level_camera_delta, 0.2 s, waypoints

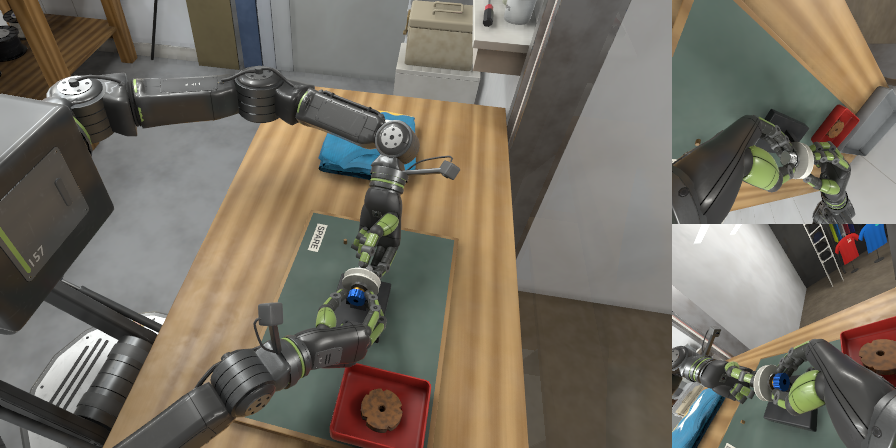R 34 647 434, 21 29 93, 97 7 -24, 24, tips 15 29 125, 24 67 125, 6 70 126, -10 40 66, -22 39 60. L 55 648 495, -46 6 -88, -22 -98 5, 15, tips 15 -32 123, 24 -62 125, 6 -62 124, -10 -43 56, -22 -42 51. Base. Camera 742, 1 74 67, 100 -1 0

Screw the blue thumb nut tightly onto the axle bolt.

R501501499511500546482t501508497i499492498m500493498r500500497l501501498 L499500501488500456485t501484494i498508498m500509497r500500500l501500500 B500500500
